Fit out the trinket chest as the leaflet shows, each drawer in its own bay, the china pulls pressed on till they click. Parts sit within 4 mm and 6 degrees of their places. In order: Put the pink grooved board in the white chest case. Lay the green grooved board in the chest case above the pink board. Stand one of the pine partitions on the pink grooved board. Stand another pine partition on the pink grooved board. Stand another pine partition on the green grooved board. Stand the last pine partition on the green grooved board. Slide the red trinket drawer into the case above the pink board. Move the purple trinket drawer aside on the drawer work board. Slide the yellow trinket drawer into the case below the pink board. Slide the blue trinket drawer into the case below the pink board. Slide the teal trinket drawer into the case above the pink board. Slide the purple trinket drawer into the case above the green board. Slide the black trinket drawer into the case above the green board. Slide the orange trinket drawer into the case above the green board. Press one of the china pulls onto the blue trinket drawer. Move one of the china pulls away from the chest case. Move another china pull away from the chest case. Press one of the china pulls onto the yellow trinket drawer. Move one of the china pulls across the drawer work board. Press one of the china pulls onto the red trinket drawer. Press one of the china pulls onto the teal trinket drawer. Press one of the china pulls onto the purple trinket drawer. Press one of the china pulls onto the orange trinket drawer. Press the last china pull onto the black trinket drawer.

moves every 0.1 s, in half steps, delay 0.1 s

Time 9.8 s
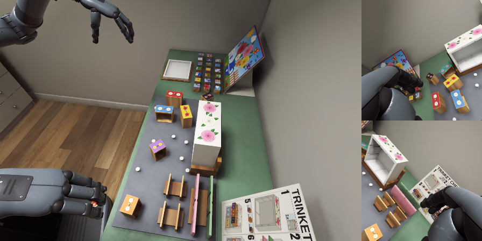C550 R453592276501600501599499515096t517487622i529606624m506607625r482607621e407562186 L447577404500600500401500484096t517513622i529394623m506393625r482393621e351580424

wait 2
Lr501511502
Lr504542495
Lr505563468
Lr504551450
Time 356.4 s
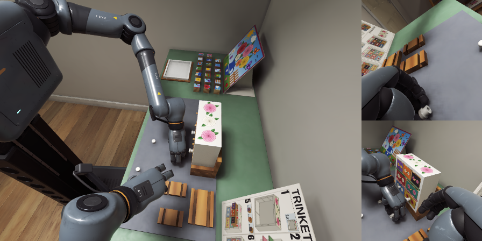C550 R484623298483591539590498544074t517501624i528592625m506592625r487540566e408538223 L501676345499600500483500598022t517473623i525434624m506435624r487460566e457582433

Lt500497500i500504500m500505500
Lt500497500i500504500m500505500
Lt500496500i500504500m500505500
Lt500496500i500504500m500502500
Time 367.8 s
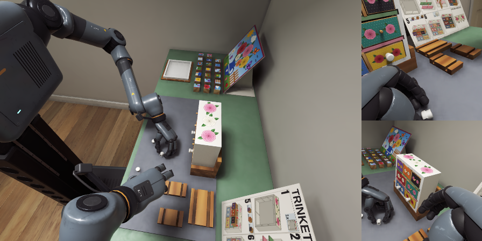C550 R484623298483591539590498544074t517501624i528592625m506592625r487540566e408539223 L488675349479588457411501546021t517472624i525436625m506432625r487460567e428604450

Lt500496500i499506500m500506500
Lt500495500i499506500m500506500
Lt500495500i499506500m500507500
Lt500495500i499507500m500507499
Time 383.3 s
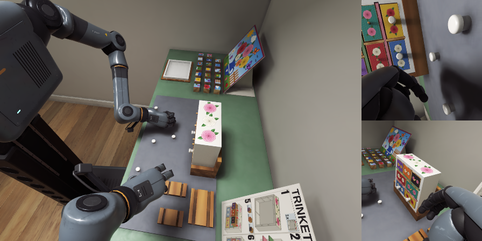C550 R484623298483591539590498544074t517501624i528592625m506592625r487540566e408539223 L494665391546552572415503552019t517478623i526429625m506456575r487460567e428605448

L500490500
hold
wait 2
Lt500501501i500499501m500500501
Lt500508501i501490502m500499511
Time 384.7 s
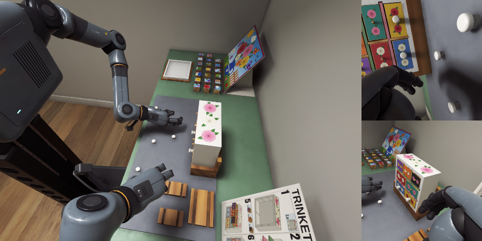C550 R484623298483591539590498544074t517501624i528592625m506592625r487540566e408539223 L494664391546552572415503552096t517512622i529394623m506393625r487460567e428605449

L500482504484506512500t500490502i498516502m500512500e499468529
L500470507476508522500t500489501i499515501m500512500e494450544
L502466508468512529500t500487500i499512500m500511500e488434552
L502470508463514532500t500489500i499511500m500512500e481426554
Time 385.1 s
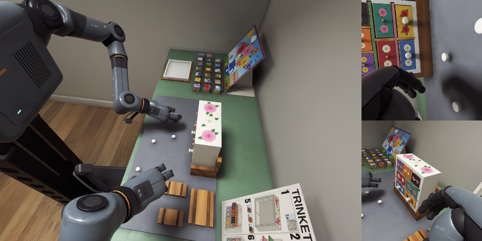C550 R484623298483591539590498544074t517501624i528592625m506592625r487540566e408539223 L494660392541569559418500557073t517500624i527412625m506408625r487460567e427595457

L502478508460514534500t500488500i499511500m500512500e478424549
L501488509458514535500t500487500i499512500m500512500e479424541
L502498508458514535500t500489500i499511500m500512500e482430532
L504508510460514534500t500490500i499505500m500510500e489440521
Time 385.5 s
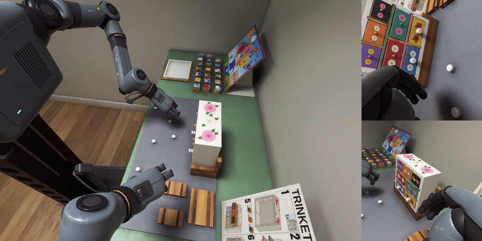C550 R484623298483591539590498544074t517501624i528592625m506592625r487540566e408539223 L494658393524592531425497566043t517485624i526426625m506424625r487460567e422579466

L505518511460514534500t500492500i500504500m500505500
L504526510465514531500t500500499i500503500m500501500
L504526507471510525500t500496499i500505499m500504499r500500499
L505518504480506517500t500498500i500500499m500501500r500499500
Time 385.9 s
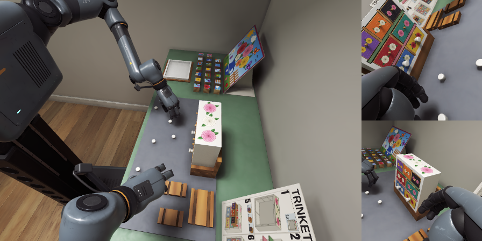C550 R484623298483591539590498544074t517501624i528592625m506592625r487540566e408539223 L494662394504600504432500574033t517479623i525431625m506429624r487460566e424570467

L502508503t500496500i500501500m500502500
L498502501498500501500t500500501i500498501m500499501r500500501
Lt500498500i500501500m500501500
Lt500500501i500499500m500499500
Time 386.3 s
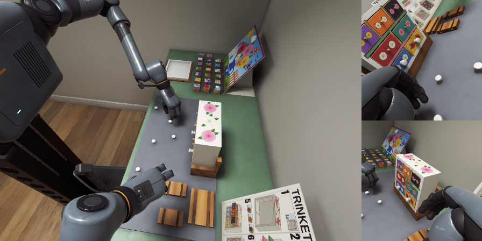C550 R484623298483591539590498544074t517501624i528592625m506592625r487540566e408539223 L494663394501600500433501574030t517477624i526431625m506430625r487460567e425569467

L500510500t500499500
L500526500t500501500
L499538498
L499544498
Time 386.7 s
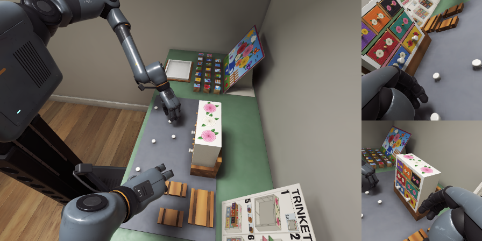C550 R484623298483591539590498544074t517501624i528592625m506592625r487540566e408539223 L494668394501600500433500574030t517477624i526430625m506430625r487460567e426573466

L500542500
L498532501
L500520500
L500508500
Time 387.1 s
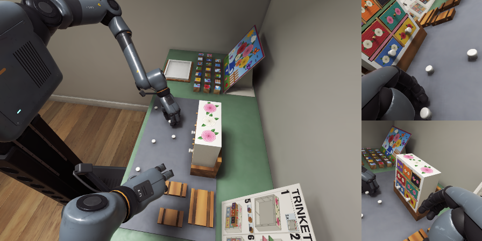C550 R484623298483591539590498544074t517501624i528592625m506592625r487540566e408539223 L494676394501600500433500574031t517477624i526430625m506430625r487460567e426578465

hold
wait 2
Lt500494500i500505500m500505500
hold
Li500505500m500505500
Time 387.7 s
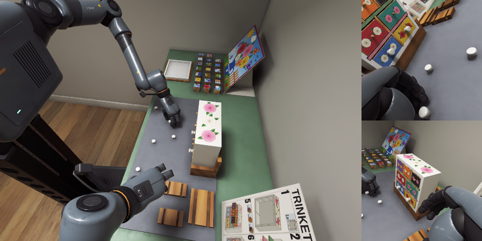C550 R484623298483591539590498544074t517501624i528592625m506592625r487540566e408539223 L494676394501600500433500574025t517474624i525433625m506432625r487460567e426578465

Lt500495500i500505500m500505500
Lt500496500i500505500m500505500
Lt500495500i500505500m500505500
Lt500495500i499505500m500505500
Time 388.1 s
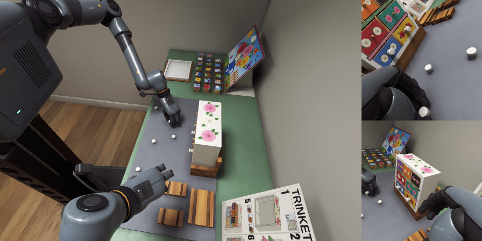C550 R484623298483591539590498544074t517501624i528592625m506592625r487540566e408539223 L494676394501600500433500574014t517469624i525439625m506438625r487460567e426578465

Lt500500499i500501500m500505500
Lt500498499i500502499m500501499
Lt502484495i499508497m500506497r500500498
Lt503473490i499513495m500510494r500500497
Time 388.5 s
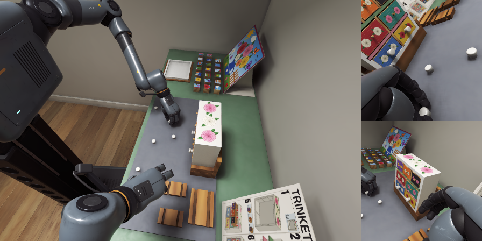C550 R484623298483591539590498544074t517501624i528592625m506592625r487540566e408539223 L494676394501600500433500574011t517469624i525440625m506441625r487460567e426578465

Lt503473490i499513495m500511495r500500497
Lt503475490i499514495r500500497
Lm500511495r500500497
L500498500r500500497
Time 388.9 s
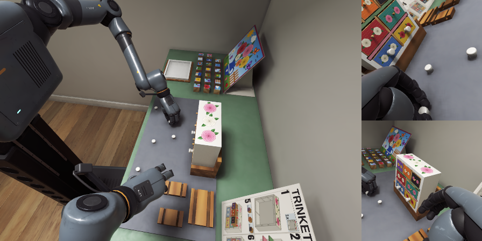C550 R484623298483591539590498544074t517501624i528592625m506592625r487540566e408539223 L494676394501600500433500574008t516465623i525441625m506441624r487460563e426578465

L500492500r500500497
L500484500
L500476500r500499497
L498476501
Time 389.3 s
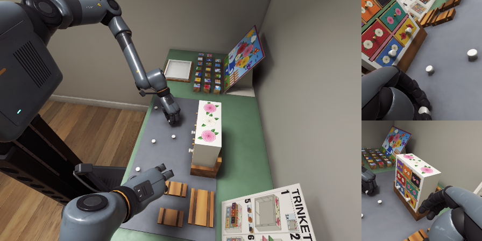C550 R484623298483591539590498544074t517501624i528592625m506592625r487540566e408539223 L494673394501600500433501574007t516465623i525441625m506441624r487460560e426576465

L498478501
L500484500m500512494r500499498
hold
L500498500
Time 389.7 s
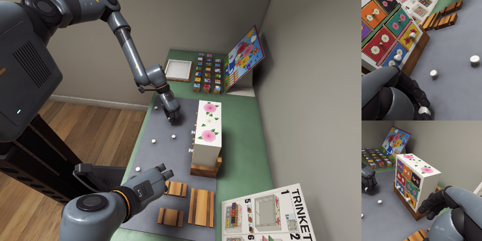C550 R484623298483591539590498544074t517501624i528592625m506592625r487540566e408539223 L494669394501600500433501574007t516465623i525441625m506441624r487458557e426573466

hold
hold
L504500500505508492500
L512500497514518484500
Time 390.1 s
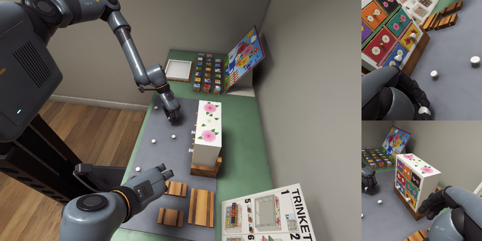C550 R484623298483591539590498544074t517501624i528592625m506592625r487540566e408539223 L495669394503600502435501576007t516465623i525441625m506441624r487458556e426573466

L517500494520526476500
L521498492522530470500
L521496492525532468500t504475490i499515494r500499500
L523494491527534467500
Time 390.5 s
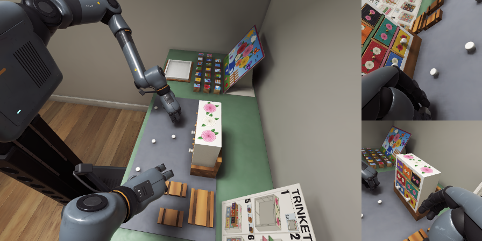C550 R484623298483591539590498544074t517501624i528592625m506592625r487540566e408539223 L500668393525596515453499588007t516465623i525441625m506442624r486458556e426577465

L523492488526534465500
L521490485526534465500t504473489i499516494m500513494
L520488483527534464500t505472487i499516493m500514492
L519486481527532464500
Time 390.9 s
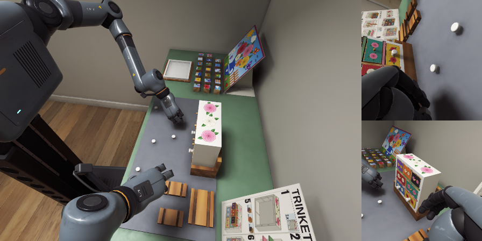C550 R484623298483591539590498544074t517501624i528592625m506592625r487540566e408539223 L505666390554581523476489596007t517465623i525441625m506442624r486457556e427581463

L517484478527532464500m500514493
L516482476526532465500i499517493
L514480473526532465500e505514492
L510480470526530463500t504468485i498519492m500515492e505514492
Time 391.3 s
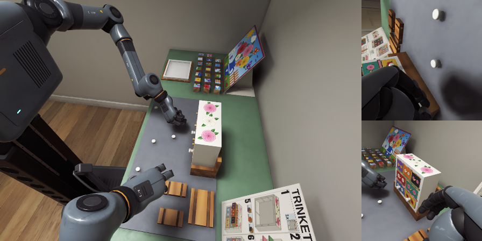C550 R484623298483591539590498544074t517501624i528592625m506592625r487540566e408539223 L510661384579558521495473596007t517465623i525441625m506442624r486457556e427585462

L507478470526530463500m500516492e502518492
L504478469526530463500e500518493
L501476464525530461500
L499476463525530461500
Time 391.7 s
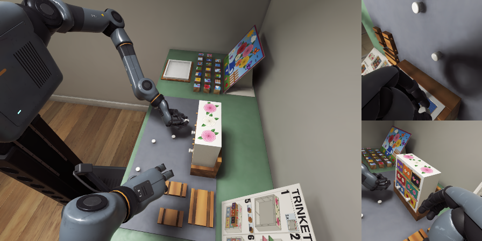C550 R484623298483591539590498544074t517501624i528592625m506592625r487540566e408539223 L511655377595529509505454589007t517465623i525441625m506442624r486457556e428589460

L499476463524528462500
L499478463523524465500
L504482469519520470500
L513486475512514478500
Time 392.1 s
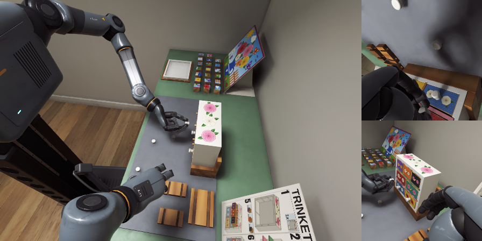C550 R484623298483591539590498544074t517501624i528592625m506592625r487540566e408539223 L512650368600503494507438578007t517465623i525441625m506442624r486457556e428593458

L519492486507508489500
L521496492
L513498499
L504500500
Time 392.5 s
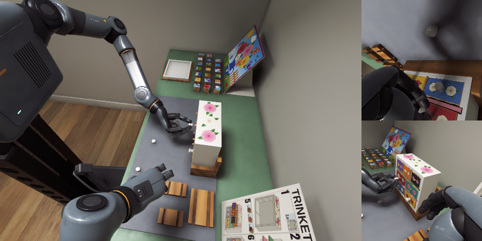C550 R484623298483591539590498544074t517501624i528592625m506592625r487540566e408539223 L516648366600498490506435576007t517465623i525441625m506442624r486457556e430594456

hold
hold
L500498504500510507500
L501496506501516513500
L505496504502512511500
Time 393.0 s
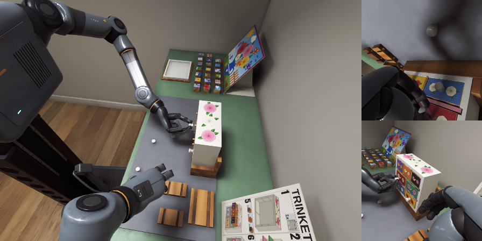C550 R484623298483591539590498544074t517501624i528592625m506592625r487540566e408539223 L516648366599501486512436576007t517465623i525441625m506442624r486457556e430591457

L506498501
L507500500
L506500499
L506500499
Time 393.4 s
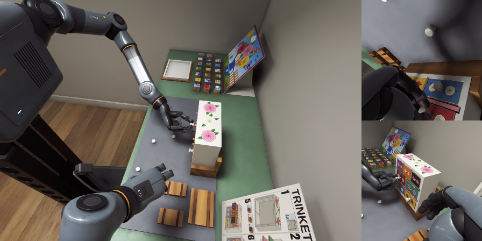C550 R484623298483591539590498544074t517501624i528592625m506592625r487540566e408539223 L517648366598505482517436575007t517465623i525441625m506442624r486457556e431590457

L506500501
L504498500
hold
hold
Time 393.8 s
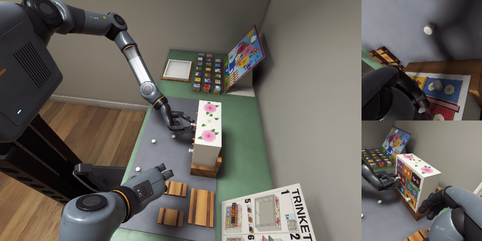C550 R484623298483591539590498544074t517501624i528592625m506592625r487540566e408539223 L518648366598505482516436575007t517465623i525441625m506442624r486457556e431590457

hold
L504500500
L509500499
L513500499
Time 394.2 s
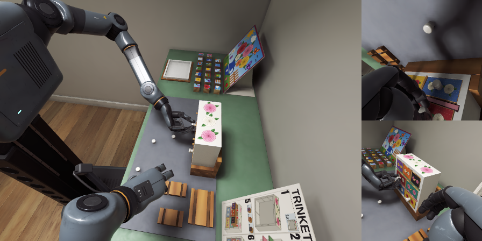C550 R484623298483591539590498544074t517501624i528592625m506592625r487540566e408539223 L519648366598505482516436575007t517465623i525441625m506442624r486457556e432591456

L515500498
L520500497
L522500498
L523500500
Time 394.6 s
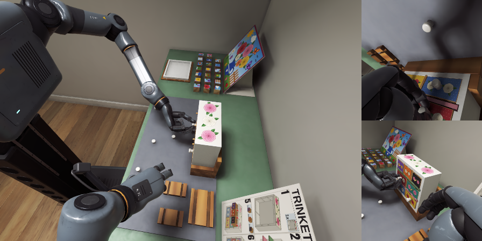C550 R484622298483591538590498544074t517501624i528592625m506592625r487540566e408539223 L519648366598505482517436575007t517465623i525441624m506442624r486457556e432591456

L522500498
Lt504467484m500515492
hold
L513500499
L507500500
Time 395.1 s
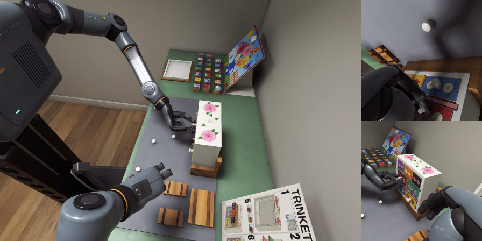C550 R484622298483591538590498544074t517501624i528592625m506592625r487540566e408539223 L519648366598505482517436575007t517465623i525441625m506442624r486457556e432591456

R505502497 L500500500
L494500501
L491500501
L491500501
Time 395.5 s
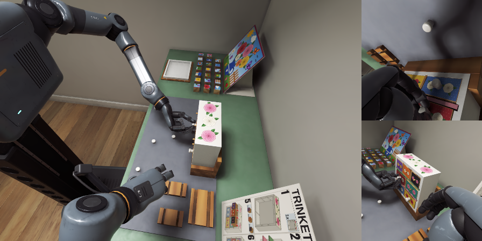C550 R484623297483591539590498544074t517501624i528592625m506592625r487540566e408539223 L518648366598505482516436575007t517465623i525441625m506442624r486457556e432590457

R499500503 L494500501
hold
hold
hold
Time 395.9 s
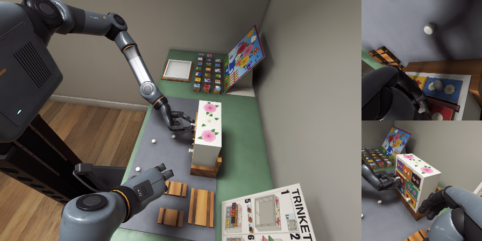C550 R484623298483591539590498544074t517501624i528592625m506592625r487540566e408539223 L517648366598505482516436575007t517465623i525441625m506442624r486457556e431590457

L504500500
R499500498 L509500499
L508500498
L506500499
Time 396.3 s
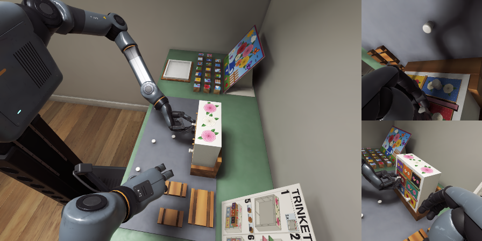C550 R484623298483591539590498544074t517501624i528592625m506592625r487540566e408539223 L519648366598505482516436575007t517465623i525441625m506442624r486457556e432591457

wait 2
Lt503475489i499514495m500512494
Lt501491497i500505498m500504498
Lt500501500i500499500m500499500
Lt500501500i500499500m500499500
Lt500501500i500499500m500499500
Lt500502500i500498500m500498500
Lt500506500i500495500m500494500r500501502
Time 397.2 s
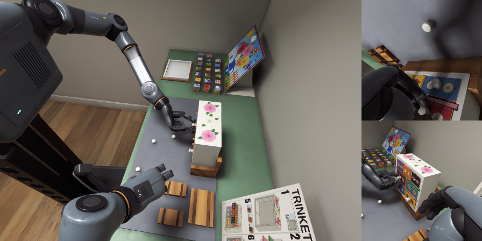C550 R484623298483591539590498544074t517501624i528592625m506592625r487540566e408539223 L519648366598505482516436575012t517467623i525438625m506439624r486457556e432591456

Lt500508500i501493500m500492500r500501505
Lt500505500i500496500r500501505
Lm500498500r500501505
Lr500501505
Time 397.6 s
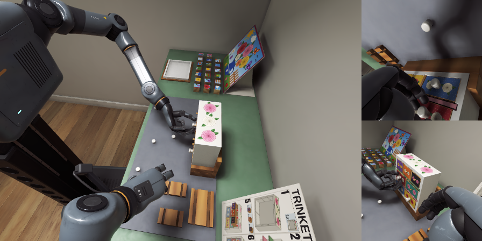C550 R484623298483591539590498544074t517501624i528592625m506592625r487540566e408539223 L519648366598505482516436575025t517474623i525432625m506432624r487458562e432591456

Lm500501500r500501504
Lr500501503
hold
hold
R503508517500494493500t500503500i500496500m500495500 L484498505
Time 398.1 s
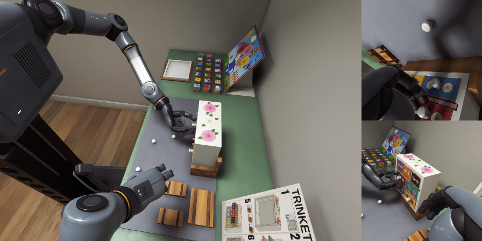C550 R484623298483591539590498544074t517501624i528592625m506592625r487540566e408539223 L519648366598505482516436575025t517474623i525433625m506433624r487460566e432591456

R505518535498488485500t500509500i499490500m500489500 L469496514500496504500
R507528550496484479500t500509500i499489500m500488500 L464492534502490511500
R506534560496482474500t500509500i499489500m500488500 L470484554501484516500
R503538562498484473500t500509500i499489500m500488500 L480478571500476526500
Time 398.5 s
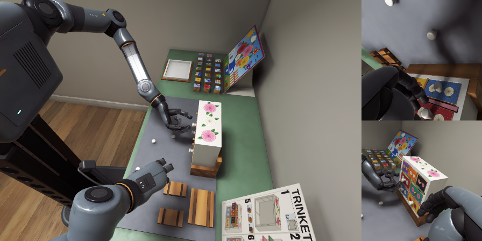C550 R486627306490593535584489553055t517509624i527582625m506581625r487540566e415544224 L513647372599510487516436575025t517474623i525433625m506433624r487460566e429582462

R501540563496486474500t500509500i499490500m500494500 L491472581498468534500e500404523
R498540558494488475500t500509500m500495500 L501472577495464538500e504406514
R495540553494490478500t500500499m500497499 L506478567493460537500
R490542548491492482500t500507499i500495499m500494499r500500499 L509484553491458539500
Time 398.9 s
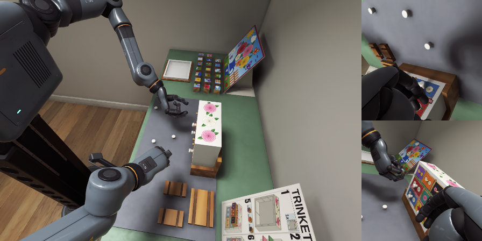C550 R487636319504595531575477562035t517520624i526571625m506571625r487540566e423556226 L512642389593535510513442581025t517474623i525433625m506433624r487460566e429563466

R485542544491494485500t500504500i500499500m500499500r500500501 L511486540490456537500
R481540538490496487500t500508499i500497499m500497499r500500499 L512488528486456534500
R477542531488496491500t500501500i500502500m500502500r500500501 L512492519483456534500
R473540524486496497500 L512494512481456533500
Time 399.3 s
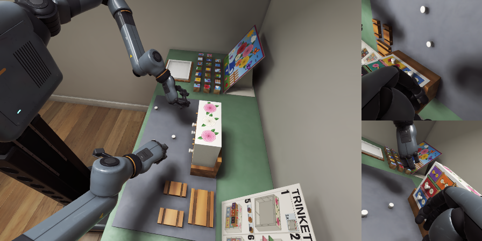C550 R484646328513596524569474567026t517525623i525568624m506568624r487540566e432561230 L513640398573559533500452588025t517474623i525433625m506433624r487460566e433555463

R468540517484496501500 L511494507478456533500
R463538509483494503500e541488531 L510494501477458531500
R457538503483494506500e534486528 L509494499476458529500e512496493
R454536498482492509500e527490525 L506492501473458528500e511484491
